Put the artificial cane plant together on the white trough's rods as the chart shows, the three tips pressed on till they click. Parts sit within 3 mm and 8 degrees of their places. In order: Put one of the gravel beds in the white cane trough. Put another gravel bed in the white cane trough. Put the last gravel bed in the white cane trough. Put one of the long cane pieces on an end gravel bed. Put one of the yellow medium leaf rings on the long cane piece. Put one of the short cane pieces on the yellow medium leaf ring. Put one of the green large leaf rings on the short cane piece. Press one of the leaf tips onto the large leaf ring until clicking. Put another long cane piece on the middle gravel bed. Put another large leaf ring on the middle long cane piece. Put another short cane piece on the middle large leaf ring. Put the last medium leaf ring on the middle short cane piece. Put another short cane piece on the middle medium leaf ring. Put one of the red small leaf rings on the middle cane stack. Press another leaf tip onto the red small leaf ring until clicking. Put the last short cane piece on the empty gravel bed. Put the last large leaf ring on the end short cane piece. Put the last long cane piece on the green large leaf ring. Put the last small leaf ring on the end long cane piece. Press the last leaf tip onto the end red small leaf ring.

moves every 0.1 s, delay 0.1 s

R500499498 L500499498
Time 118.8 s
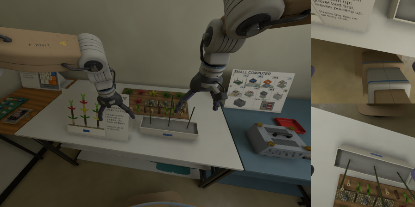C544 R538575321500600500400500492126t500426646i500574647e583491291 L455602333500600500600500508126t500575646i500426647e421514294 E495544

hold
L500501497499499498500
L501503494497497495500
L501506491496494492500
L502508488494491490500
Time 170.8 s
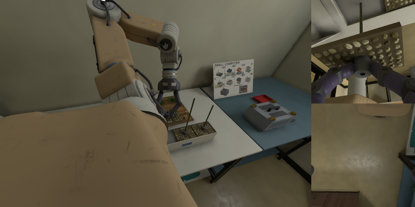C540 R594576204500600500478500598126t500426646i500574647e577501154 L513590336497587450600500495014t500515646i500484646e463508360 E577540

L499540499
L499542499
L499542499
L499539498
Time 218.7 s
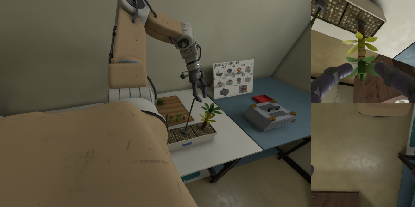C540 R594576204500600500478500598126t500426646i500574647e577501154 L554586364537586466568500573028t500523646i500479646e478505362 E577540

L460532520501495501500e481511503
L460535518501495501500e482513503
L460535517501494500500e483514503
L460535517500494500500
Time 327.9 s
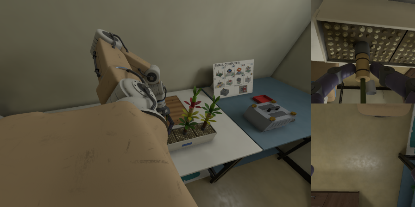C540 R594577204500600500478500598126t500426646i500574647e578501154 L513622336520587455591500541020t500518645i500482646e455526363 E577540

Lt500502501
L498494502t500505500i500496500
L495488509e493497496
L490482519t500503500e490493493
L486477528e489489491
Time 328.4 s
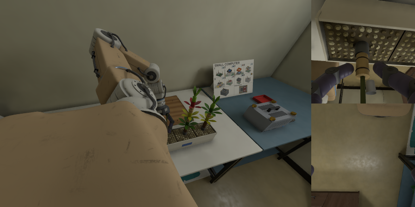C540 R594577204500600500478500598126t500426646i500574647e577501154 L512620339521587455591500541027t500523646i500479646e452525361 E577540

L484479532500496500500
L485486529500488500500
L488494522500480500500
L492499514500475500500
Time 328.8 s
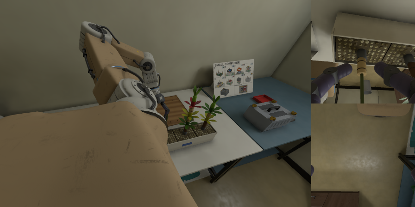C540 R594576204500600500478500598126t500426646i500574647e577501154 L506612351526587457586500551029t500523646i500478646e446520356 E577540

L494502509500472500500t500498500i500502500
L494503508500472500500t500495498i500507498
L492502509500472500500t500498500i500502500
L490502511500472500500t500501501i500498501e476506480
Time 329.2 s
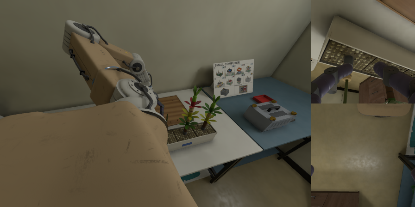C540 R594576204500600500478500598126t500426646i500574647e578501154 L504614357541587472556500583021t500520645i500482645e437520349 E577540

L488502512501472500500t500503501
L487503514501472500500
L484503516500472500500
L482503518500472500500
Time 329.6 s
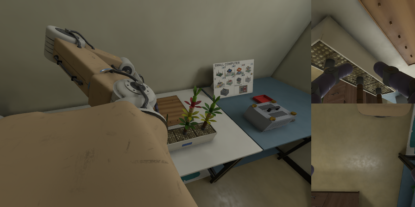C540 R594576204500600500478500598126t500426646i500574647e578501154 L500616363548587488524500597028t500523646i500478647e429523341 E577540

L479502519501472500500
L477502519501472500500
L473503519500472500500e491498484
L470503521500472500500e496491488
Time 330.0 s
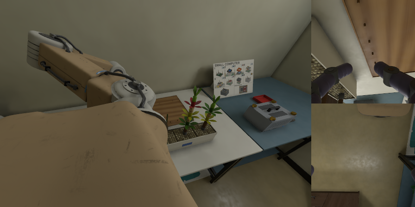C540 R594576204500600500478500598126t500426646i500574647e578501154 L492617372549587508484500599028t500523646i500478647e424524333 E577540

L467502522501472500500e500485492
L464502521501472500500e504482496
L460502521501472500500e506482499
L457503519500472500500e506486500
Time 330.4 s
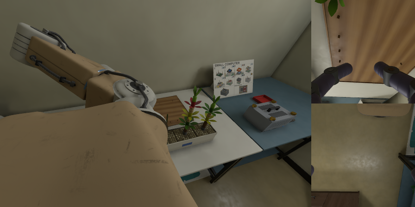C540 R595576204500600500478500598126t500426646i500574647e578501154 L475619383541587529442500582028t500523646i500478647e425517331 E577540

L455502518500472500500e504490500
L452502516501471500500e504492501
L450503514501472501500e506492504
L448503511500473501500e508492508
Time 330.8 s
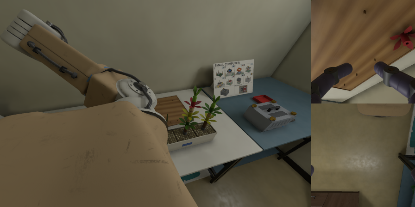C540 R595576204500600500478500598126t500426646i500574647e578501154 L458621390529587541417500556028t500523646i500478647e427513331 E577540

L445503509500472500500e510493512
L445502508501473500500e511495514
L448505509501475500500e508503514
L455510510500478501500
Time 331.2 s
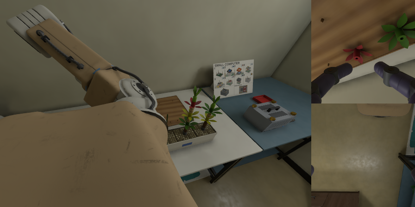C540 R595576204500600500478500598126t500426646i500574647e578501154 L433623395509587549401501517028t500523646i500478647e431511336 E577540

L466515510500483501500
L482519509500491501500
L493516506
L499507502
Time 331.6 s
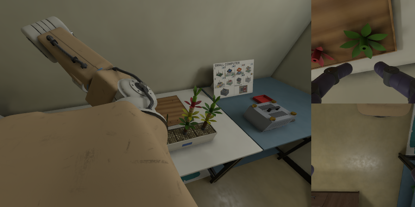C540 R595576204500600500478500598126t500426646i500574647e578501154 L424630399501587549400500502028t500523646i500478647e430519339 E577540

hold
hold
hold
L500506503
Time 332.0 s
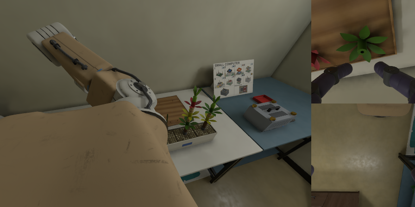C540 R595576204500600500478500598126t500426646i500574647e578501154 L424631399500587549400499501028t500523646i500478647e430519340 E577540

L500514507
L500521510
L500524511i500501500
L500522509t500496499i500507498e494529500
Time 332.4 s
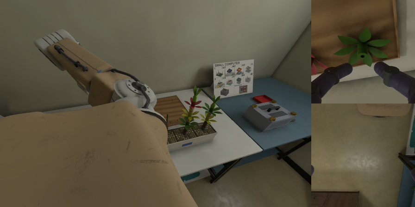C540 R595576204500600500478500598126t500426646i500574647e578501154 L424639403501587549400500502028t500523646i500478647e430528343 E577540

L500517505501499500500t500500501i500501500e491525493
L499510501t500496499i500507498e492519493
L499505500t500500501i500498501e497511498
L499501500e499504499
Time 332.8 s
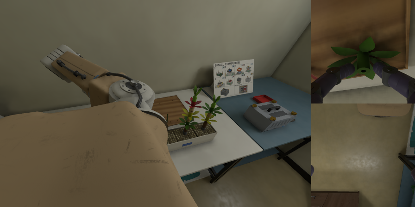C540 R595576204500600500478500598126t500426646i500574647e578501154 L424644405500587550400500501021t500520646i500483646e427535340 E577540

hold
hold
Lt500494500i500505500
hold
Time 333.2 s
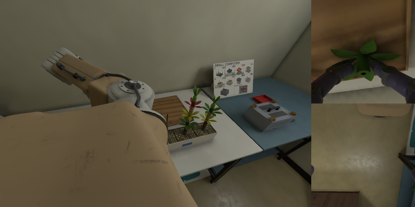C540 R595576204500600500478500598126t500426646i500574647e578501154 L424645405500587550400500501022t500519647i500481647e427536340 E577540

Lt500494500i500505500
Lt500494500i500505500
Lt500496498i500505498
Lt500491496i500513495
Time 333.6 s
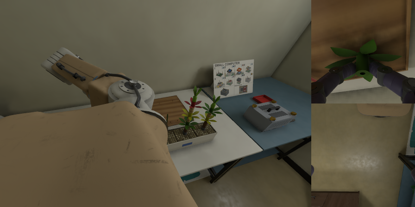C540 R595576204500600500478500598126t500426646i500574647e578501154 L424645405500587550400500501013t500514647i500484647e427536341 E577540

L500499499t500486493i500521490
Lt500485493i500522489
Lt500485493i500523489
L499496499i500522490
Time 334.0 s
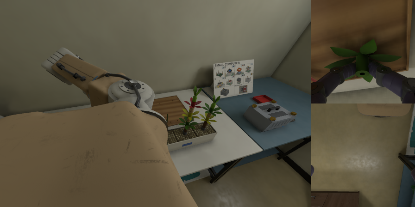C540 R595576204500600500478500598126t500426646i500574647e578501154 L424645405500587550400500501011t500513646i500486646e427536341 E577540

L499493499
L499489499
L499485499
L500481499
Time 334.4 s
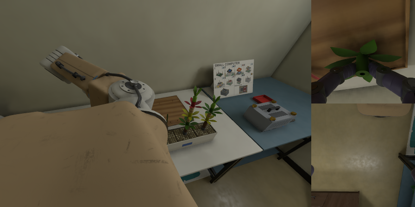C540 R595576204500600500478500598126t500426646i500574647e578501154 L424641405500587550400500501011t500513646i500486646e427533340 E577540

L500479499
L499481499
L499485499
L500491499
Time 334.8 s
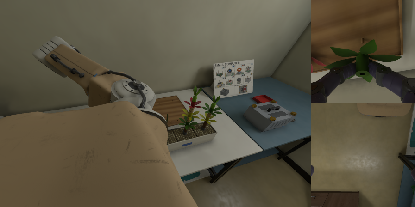C540 R595576204500600500478500598126t500426646i500574647e578501154 L424634405500587550400500501011t500513646i500486646e427526339 E577540

L499496499
hold
hold
hold
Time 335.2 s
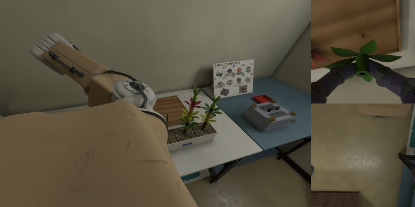C540 R595576204500600500478500598126t500426646i500574647e578501154 L424634405500587550400500501011t500513646i500486646e427526339 E577540

Le496505496
Le493506491
L499495499e492505489
L500485498500501500500e496494491
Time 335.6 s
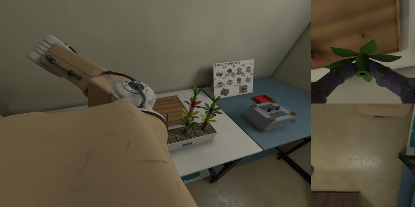C540 R595576204500600500478500598126t500426646i500574647e578501154 L424633405500587550400500501011t500513646i500486646e425527336 E577540

L503474497500503500500
L510464494500510500500e507467495
L517463490500517500500e513461499
L523471487500523499500e512469498
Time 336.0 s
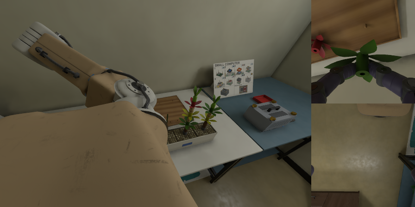C540 R595576204500600500478500598126t500426646i500574647e578501154 L428621403506587550401499513011t500513646i500486646e427515333 E577540

L528480485500527499500e507481496
L530485485500529499500
L530485484500530499500
L529486484500530499500
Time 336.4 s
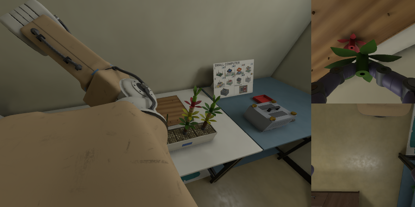C540 R595576204500600500478500598126t500426646i500574647e578501154 L442613396527587542416499555011t500513646i500486646e430508332 E577540

L529485484500529499500
L531485484500530500500
L530485485500529500500
L530486485500529499500
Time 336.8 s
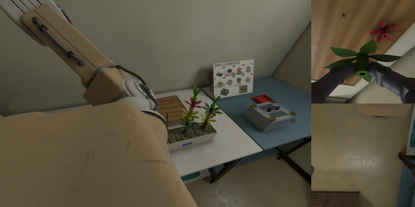C540 R595576204500600500478500598126t500426646i500574647e578501154 L455608390541587527446499584011t500513646i500486646e434502333 E577540

L530485485499529499500
L530485485499529499500
L531485485500529500500
L531485484500529499500
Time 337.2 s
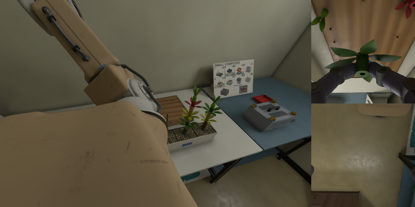C540 R595576204500600500478500598126t500426646i500574647e578501154 L468602383549587508485499599011t500513646i500486646e442497337 E577540

L529483483500529499500
L527482483500529499500
L527481482500529500500
L526480481499529500500
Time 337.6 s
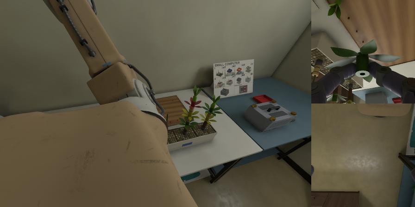C540 R594576204500600500478500598126t500426646i500574647e578501154 L480595376547587487526500597011t500513646i500486646e451492340 E577540

L526479481499529499500
L526480481500529499500
L525481481500528499500
L523482482499526499500
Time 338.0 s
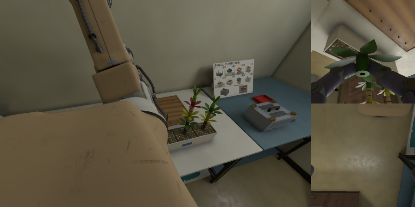C540 R594576204500600500478500598126t500426646i500574647e578501154 L489588369540587471558500581011t500513646i500486646e463486341 E577540

L523483484499525499500e511494498
L524483483500525500500e492499495
L525480481500526500500e490500496
L527479471500523500500e487502496
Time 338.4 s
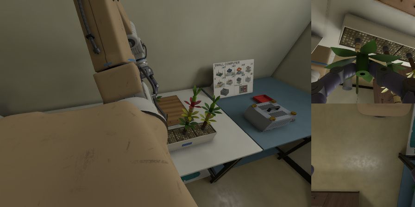C540 R594576204500600500478500598126t500426646i500574647e578501154 L500581360525587457586500551011t500513646i500486646e464484339 E577540

L528481460499515500500e480505495
L525485453500509500500e471511496
L520492454e470518502
L516499461e475522508
